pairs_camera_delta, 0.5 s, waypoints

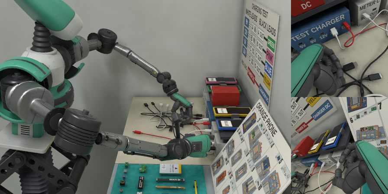R 184 138 1283, 4 -8 100, 100 3 -3, 6, tips 17 31 106, 18 62 108, 6 43 74, -10 40 66, -21 39 60. L 163 116 1629, -12 99 1, -99 -12 12, 0, tips 18 -38 106, 20 -52 108, 6 -43 74, -10 -40 66, -22 -39 60. Base. Camera 714, -2 -93 -36

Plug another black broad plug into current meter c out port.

R: position x=+0 y=+0 z=+0 grip=+1 index index_x=+0 index_y=+0 index_z=+0 middle middle_x=+0 middle_y=+0 middle_z=+1 ring ring_x=+0 ring_y=-1 ring_z=+0 little little_x=+0 little_y=+0 little_z=+0 | L: position x=+4 y=+5 z=+1 rotation rx=+0.0 ry=+0.0 rz=-0.1 thumb thumb_x=+0 thumb_y=-4 thumb_z=-2 index index_x=+0 index_y=+3 index_z=-2 middle middle_x=+0 middle_y=+0 middle_z=-3 ring ring_x=+0 ring_y=+0 ring_z=-3 little little_x=+1 little_y=+0 little_z=-3
